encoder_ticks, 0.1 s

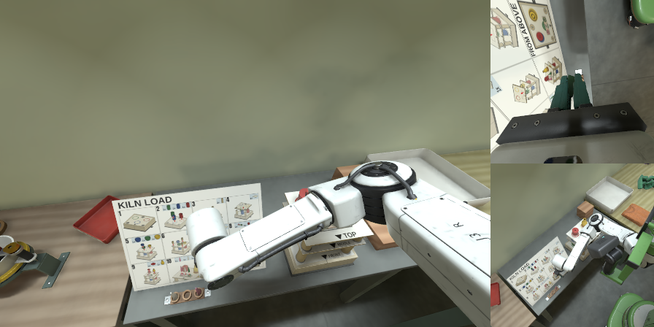R joints 29 71 -115 116 61 -78 13, 724 185 911, 1 0 -100, -99 16 -1, 12. Torso joints 556. Base. Camera 522 169 1485, 71 -23 -67, -31 -95 0
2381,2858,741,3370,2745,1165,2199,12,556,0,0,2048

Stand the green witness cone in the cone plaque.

2469,2897,731,3437,2761,1163,2168,8,556,0,0,2048
